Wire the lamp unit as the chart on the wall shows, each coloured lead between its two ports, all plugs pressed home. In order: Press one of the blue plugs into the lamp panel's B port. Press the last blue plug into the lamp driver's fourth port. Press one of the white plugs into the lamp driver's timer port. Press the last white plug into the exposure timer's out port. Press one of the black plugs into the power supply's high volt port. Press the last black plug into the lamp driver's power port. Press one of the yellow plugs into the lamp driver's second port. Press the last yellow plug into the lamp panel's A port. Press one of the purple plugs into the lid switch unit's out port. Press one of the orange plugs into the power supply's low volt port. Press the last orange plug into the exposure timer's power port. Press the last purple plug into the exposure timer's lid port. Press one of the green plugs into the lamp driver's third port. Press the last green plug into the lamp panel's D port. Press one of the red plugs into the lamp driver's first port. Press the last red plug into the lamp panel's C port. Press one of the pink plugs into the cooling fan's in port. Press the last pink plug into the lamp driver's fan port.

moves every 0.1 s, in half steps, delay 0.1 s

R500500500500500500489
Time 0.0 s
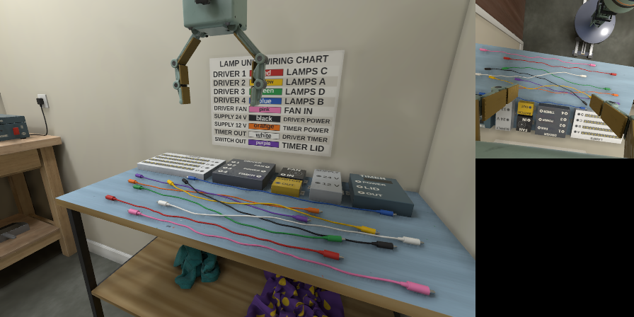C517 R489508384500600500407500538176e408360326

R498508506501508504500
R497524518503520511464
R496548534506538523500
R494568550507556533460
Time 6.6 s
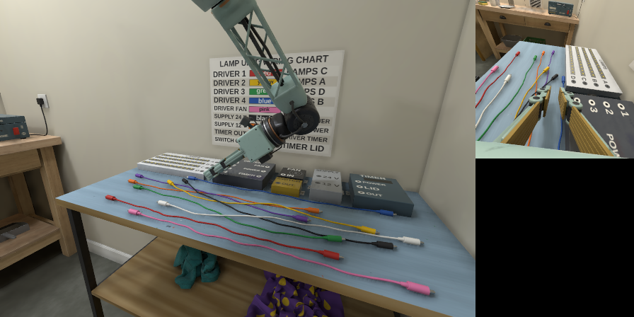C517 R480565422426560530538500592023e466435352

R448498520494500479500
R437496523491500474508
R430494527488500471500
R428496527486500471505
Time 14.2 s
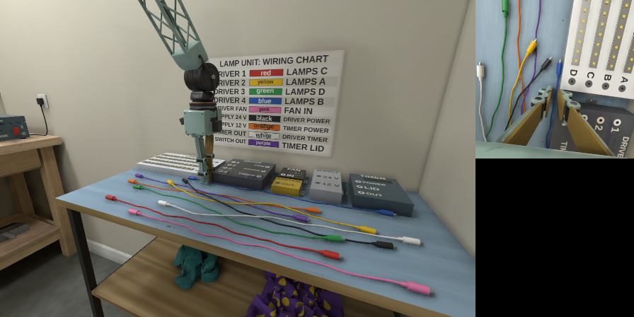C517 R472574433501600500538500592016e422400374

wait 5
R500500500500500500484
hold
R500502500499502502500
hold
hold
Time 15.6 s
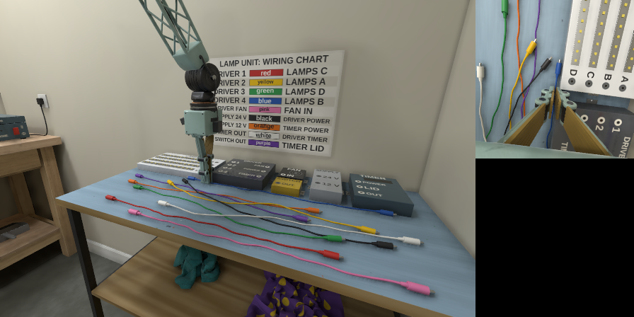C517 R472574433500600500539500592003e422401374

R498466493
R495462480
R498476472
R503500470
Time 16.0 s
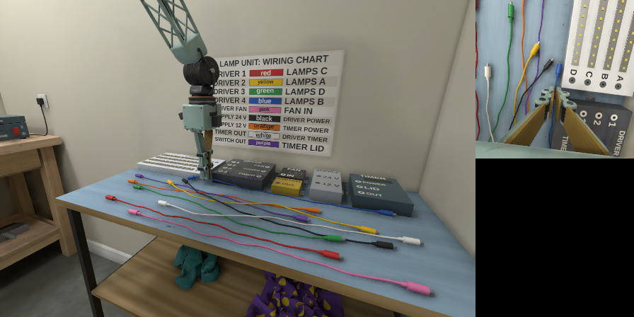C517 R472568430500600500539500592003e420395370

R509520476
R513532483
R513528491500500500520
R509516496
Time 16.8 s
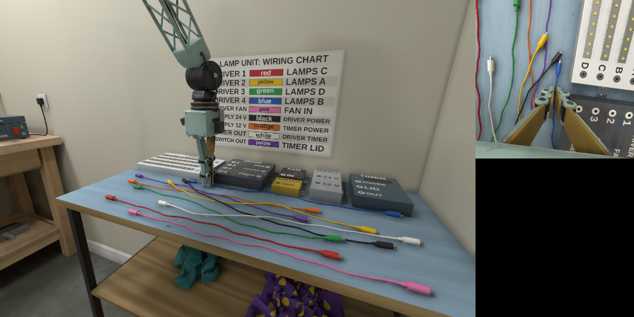C517 R475573426500600500539500592013e424398370

hold
hold
R500498500
R503486497502500507500
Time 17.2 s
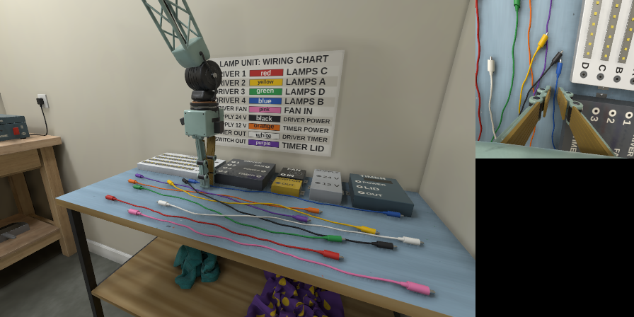C517 R474573425500600500539500592023e424398370

R506472493506500516500
R513468491512500529500
R512478493517500542500
R514488494522500552500
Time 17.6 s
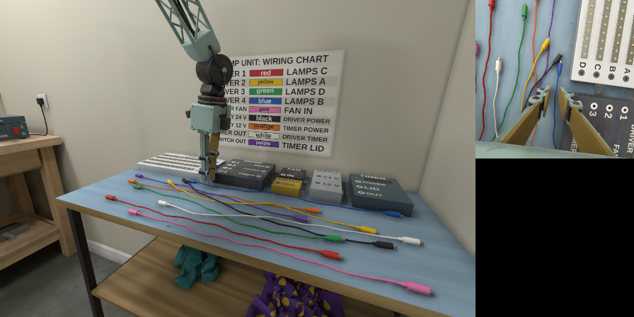C517 R476568424483598507539500592024e431399363

R513494498526500560500
R513496498528500562500
R513498498528500562500
R509496496527502558500
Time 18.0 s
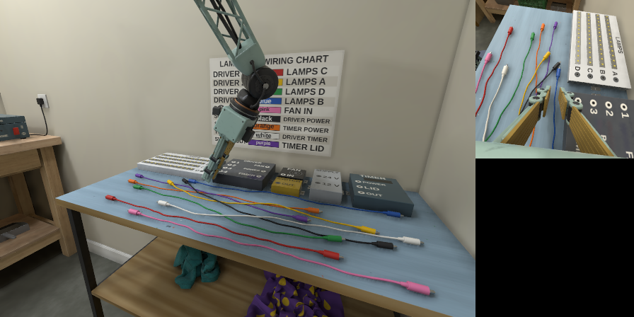C517 R478566423447582521538501592024e452417356

R509498496523502550500
R506500495518502539500
R502502499513502527500
R501500498508502515500
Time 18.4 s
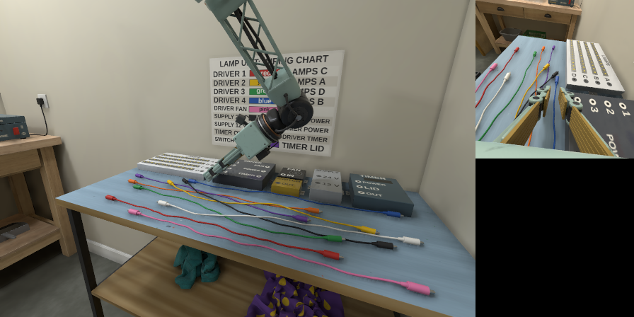C517 R480566423428563529538501592024e465434352

hold
hold
R500500500
R498500501502500501500
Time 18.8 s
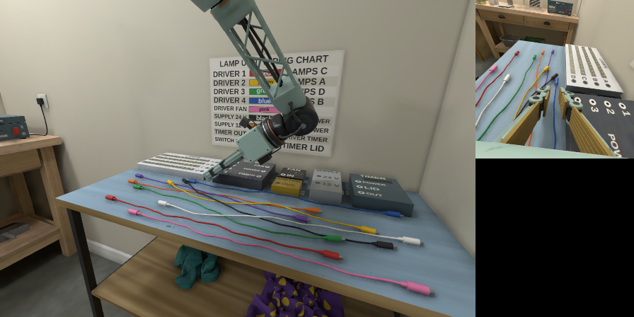C517 R480566423427560531539500592024e466436352

R488502505504500501500
R474504511504500499497
R457506519507500498500
R443506525509498496500
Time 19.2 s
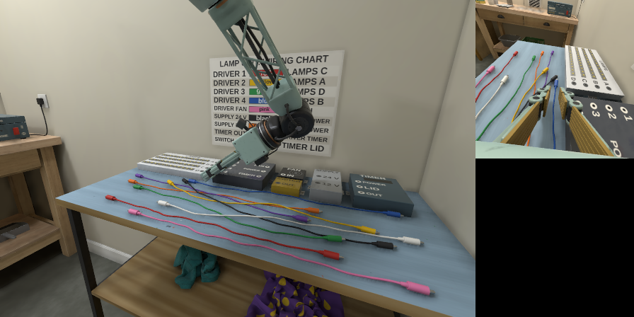C517 R475567425427560533539497592023e465434353

R441514524507498496500
R448520522507500496500
R467522513
R481522509
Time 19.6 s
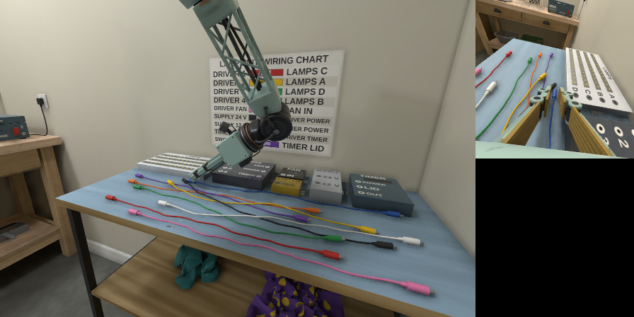C517 R464571429428559536538491592021e461431356

hold
R498504501
hold
R500500500500500500480
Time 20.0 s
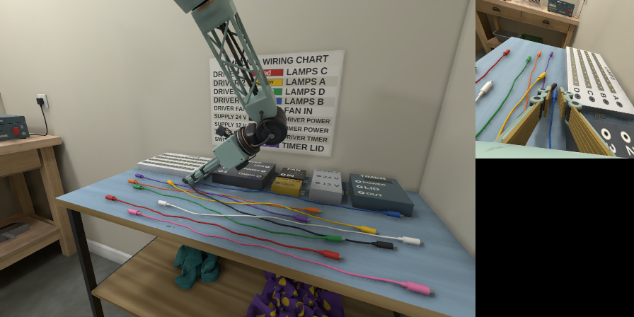C517 R463572430428559536538491592021e461432357

hold
hold
hold
hold
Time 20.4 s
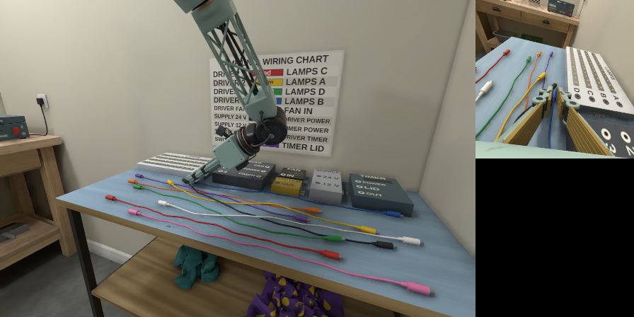C517 R463572430428559536538491592012e461432357

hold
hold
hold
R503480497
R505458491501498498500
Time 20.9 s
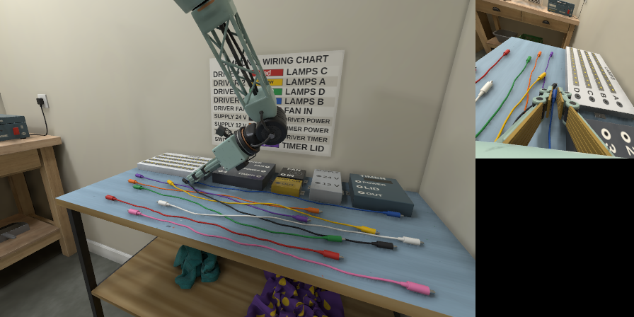C517 R463572430428559536538491592012e460431357

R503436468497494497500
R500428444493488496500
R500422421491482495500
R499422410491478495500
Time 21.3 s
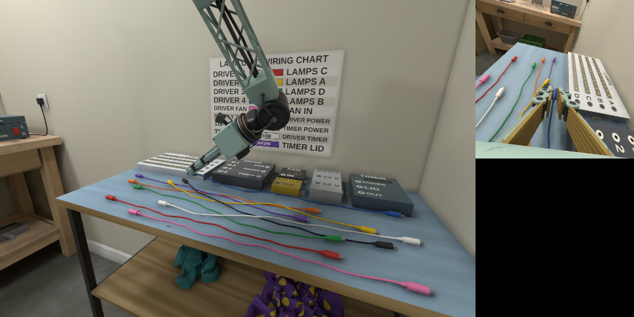C517 R464559422428562532534492594013e456417350

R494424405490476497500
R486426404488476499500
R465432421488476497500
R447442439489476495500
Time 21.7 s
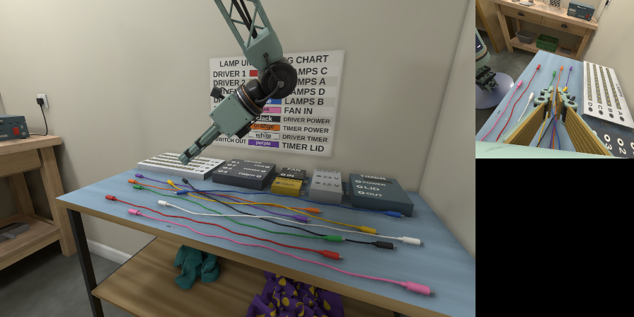C517 R462543402428567519522495598000e449401342

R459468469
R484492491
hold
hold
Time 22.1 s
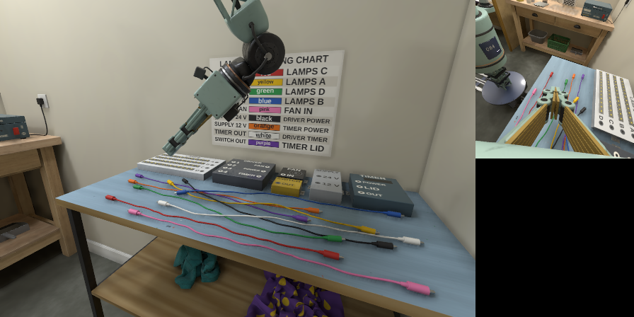C517 R455538396429569511514498599000e445396342

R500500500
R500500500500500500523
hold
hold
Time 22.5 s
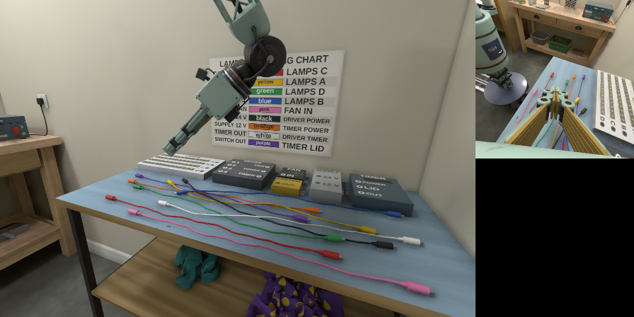C517 R455537396428569510513499599000e445396343

hold
hold
hold
hold
R509510505500498500500
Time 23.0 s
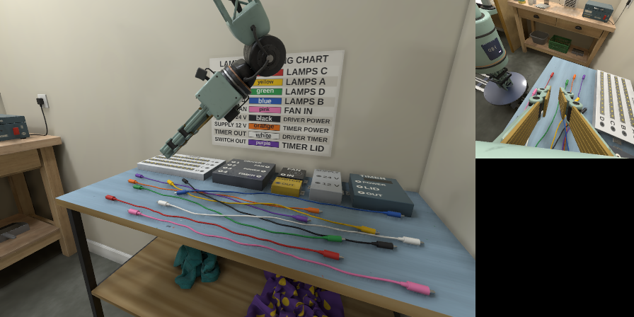C517 R455537396428569510513499599023e445396343

R519524512499494502500
R534544525499488504500
R547560532498482506500
R554570537498480508500
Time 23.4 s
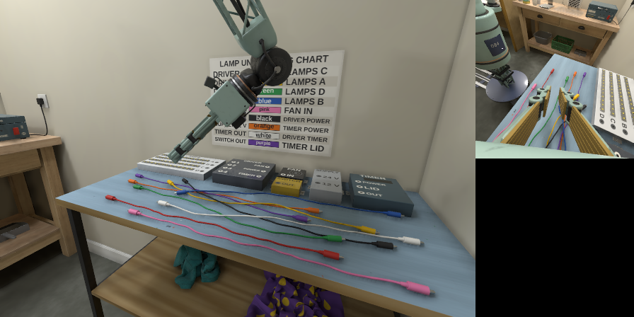C517 R462545401426567504505500600023e451409349

R556574537500482508500
R553572538500482508500
R552570536500484508500
R543562531500486506500
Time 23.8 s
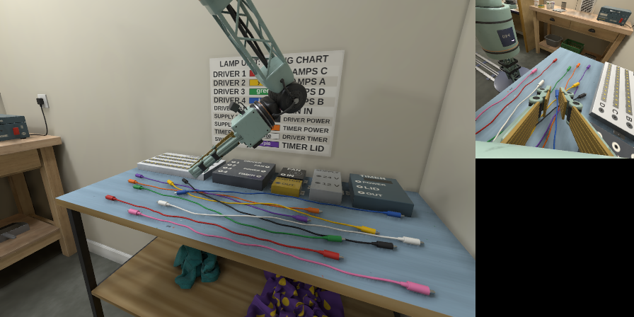C517 R473560408422562492491501600023e461437360

R532546520503490505500
R519528514503494503500
R508514507
hold
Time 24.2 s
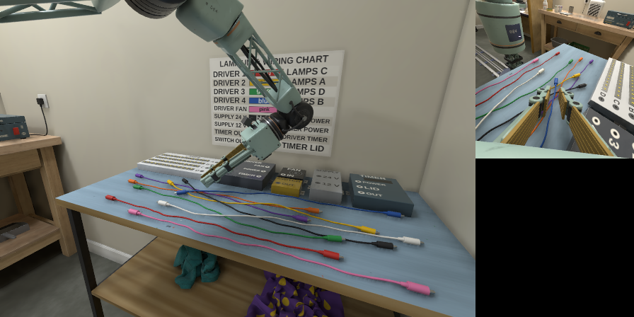C517 R478566411421560488485500599023e464451364

R498500499500502500500
R500498500
hold
R496500501
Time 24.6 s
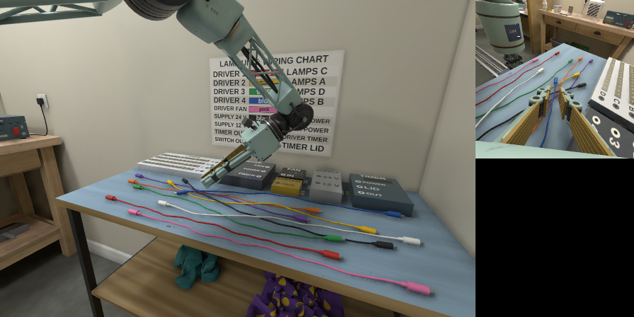C517 R478566411421560489486500599023e464451364

R482502499
R466502496
R448504493
R438506492501498498500
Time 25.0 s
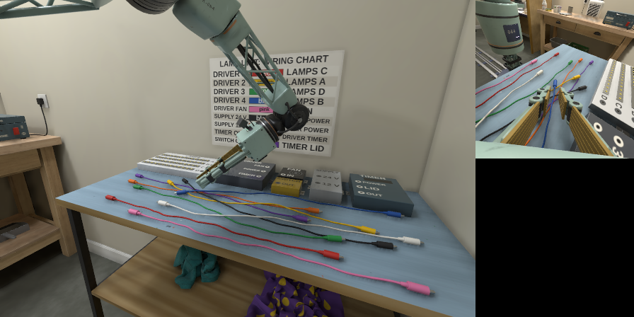C517 R471567411421560489486500599023e462446365

R440512491
R452518492
R470522495
R484518497
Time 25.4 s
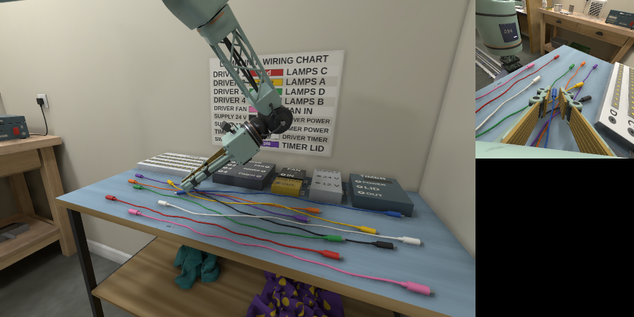C517 R461571409421560489485500599023e458440366

R494510498
R498504499
R500502500500498500477
R500500500
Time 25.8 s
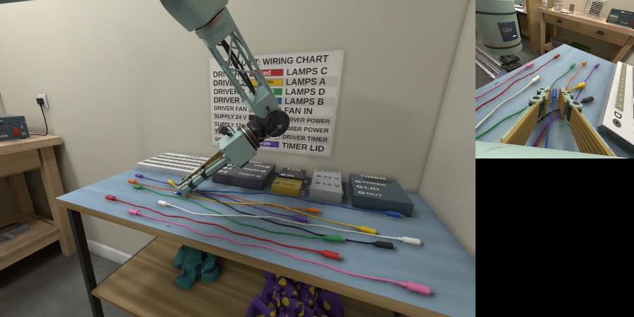C517 R460572409421560488485500599023e458441367

hold
hold
hold
hold
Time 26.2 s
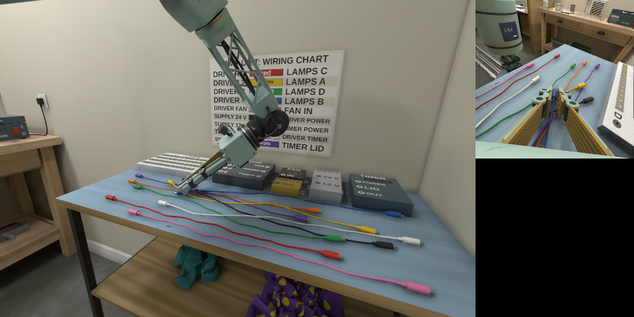C517 R460572409421560488484500599012e458441367

hold
hold
R502484501
R501464496500502500500
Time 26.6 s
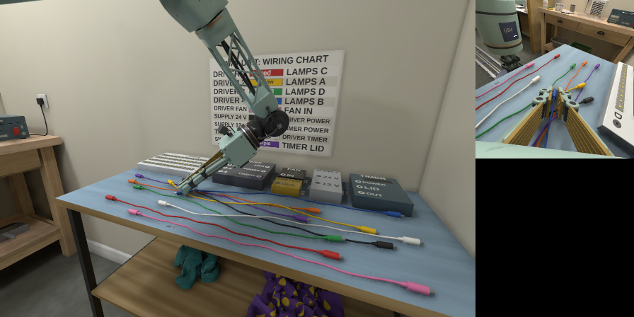C517 R460571409421560488484500599012e458440367

R500440487499504498500
R494424477500506494500
R491412468500508492500
R482408461501510490500
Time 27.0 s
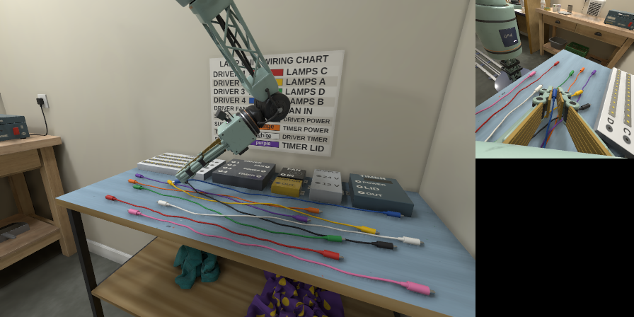C517 R459556405423563492489500599012e454424360

R466412461501512490500
R445422467499512489500
R430438475499510489500
R422452483498510491500
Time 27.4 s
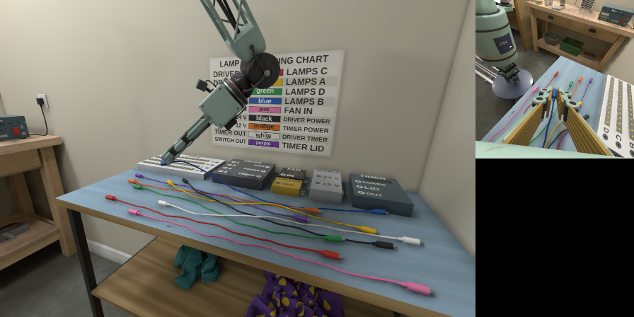C517 R449541398428570500499499600012e442398350

R422464490498508491500
R427472493498508493500
R443480496497506495500
R463486498499504498500
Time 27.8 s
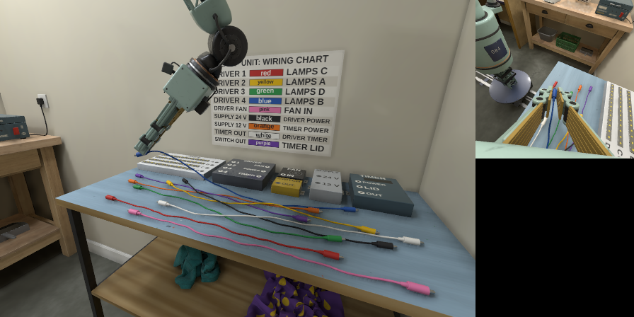C517 R434535396433574504505500600012e429383345

R484494499
R494498500
hold
hold
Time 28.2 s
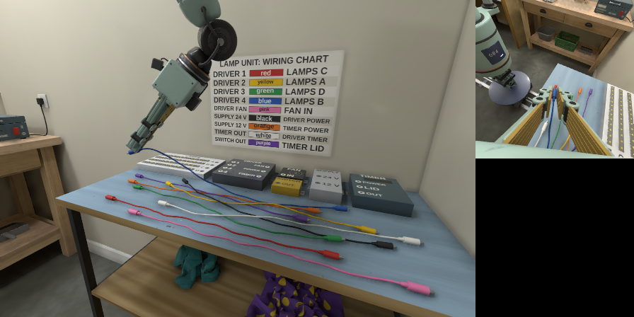C517 R432534396433574504506500600012e427382345

hold
hold
hold
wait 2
R485496510502500494500
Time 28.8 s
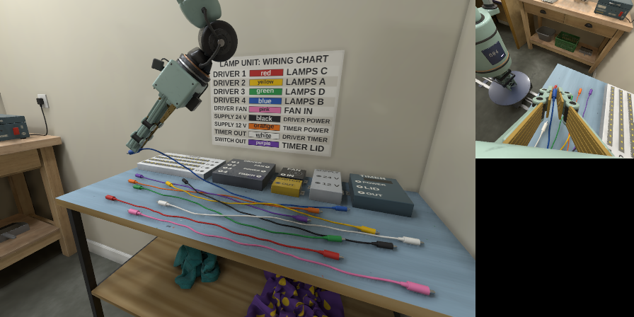C517 R432534396433574504506500600012e427382345

R469494522501500488500
R453490547502498473500
R459490569502496463500
R497492589504496451500
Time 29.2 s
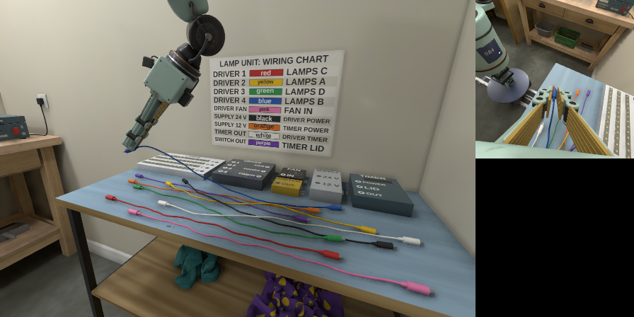C517 R425533403442581504505498600012e414374348

R546498601506496443500
R577502602506496443500
R586508598506496443500
R588512597507496442500
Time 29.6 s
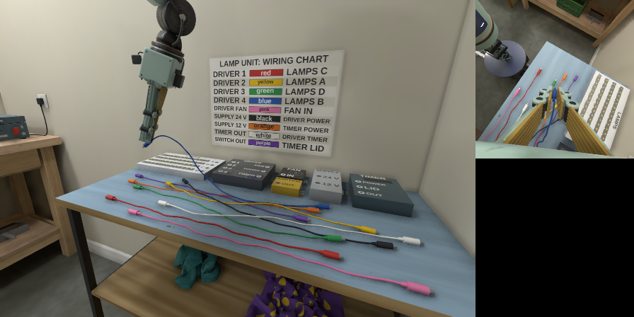C517 R434532423474596503499496600012e401370354

R587512594507496442500
R580512590506496443500
R574514582505496447500
R566516573504496451500
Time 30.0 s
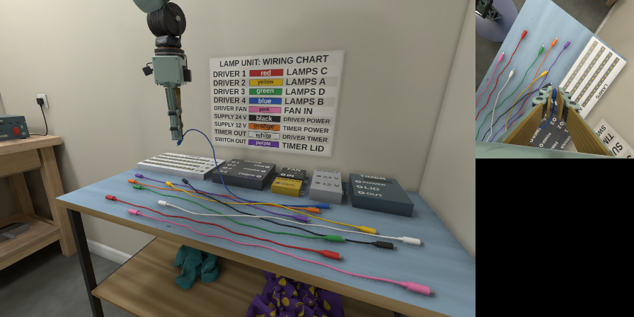C517 R451535442509599505494495600012e395374364

R557522562503496455500
R552524557502496457500
R546532551501496461500
R538542542500498463500
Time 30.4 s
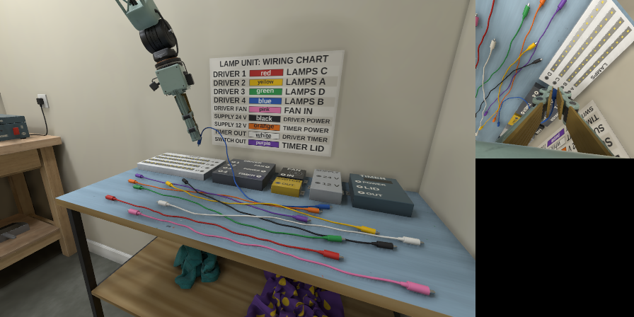C517 R463540455535593507490497599012e391381375

R530552534500498465500
R521566527501496467500
R515576519500498471500
R510568509502498480500
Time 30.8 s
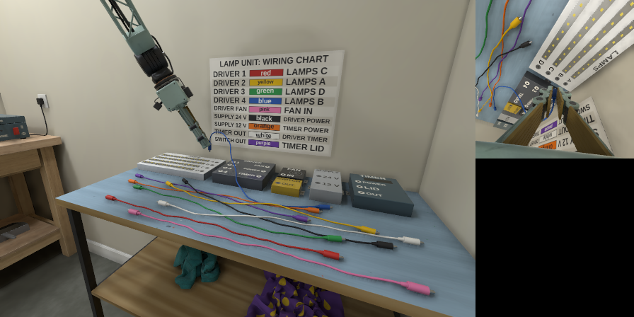C517 R468551462554584507488500599012e389393388

R505550504501498488500
R503526497
hold
hold
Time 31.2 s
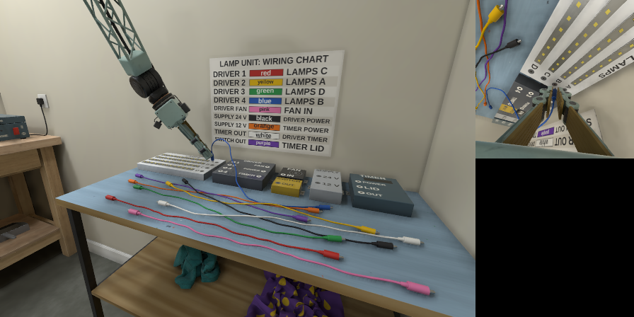C517 R469560463560580508487500599012e389398392

hold
hold
hold
R501506498
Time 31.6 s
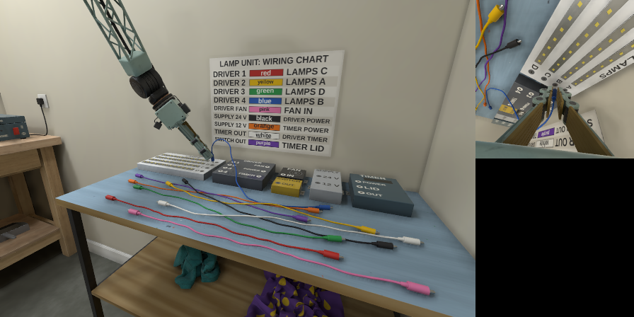C517 R469560463560580508487500599012e390398392

R499512498
hold
R500504500
hold
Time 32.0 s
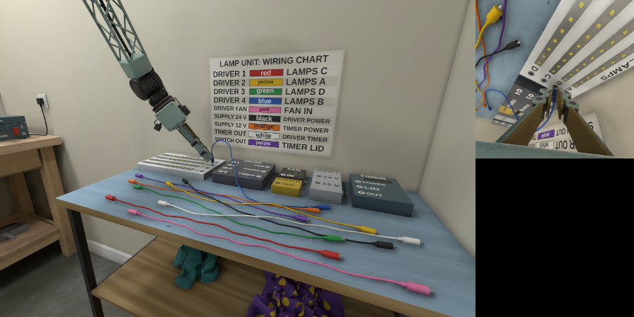C517 R469562463560580508487500599012e390399393

hold
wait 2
R500502500
R500506500
R500508500
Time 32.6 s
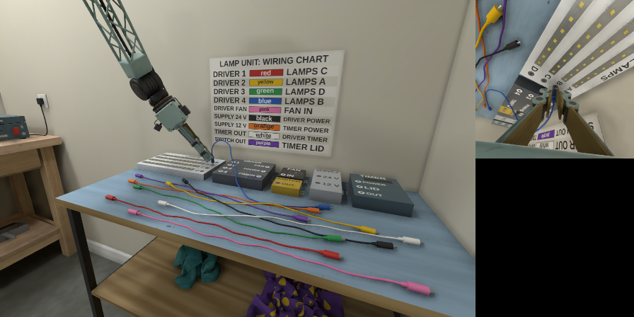C517 R469562463560580508487500599012e390399393

R500506500
R498508499
hold
R500506500
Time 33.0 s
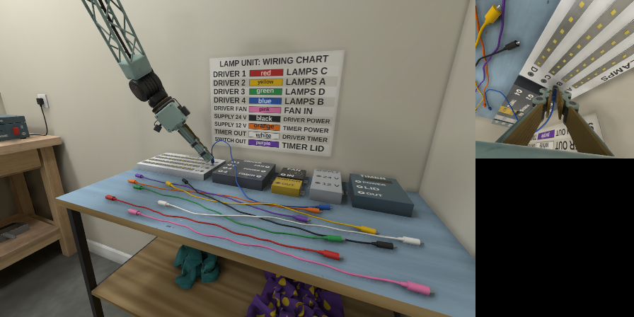C517 R469562463561579508487500599012e390399393

R502508499
R501508498
R500506500
R501506502
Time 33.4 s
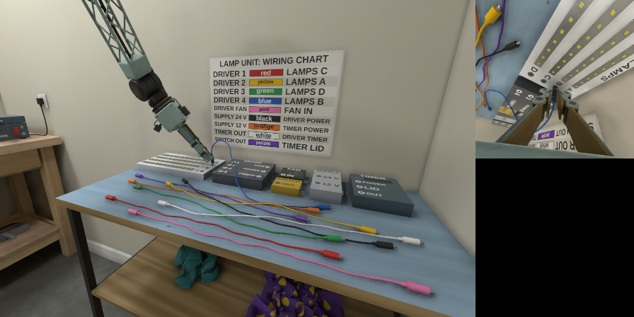C517 R469562463561579509487499599012e390399393

R504506501
R504508499
R504508499
R503508497
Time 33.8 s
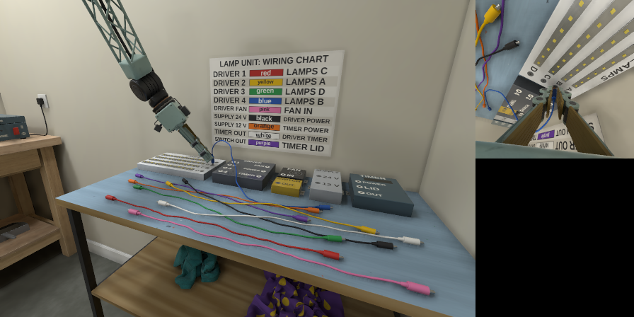C517 R469562463560579509487499599012e390399393

R501506496498502501500
R500506494
hold
R497508495
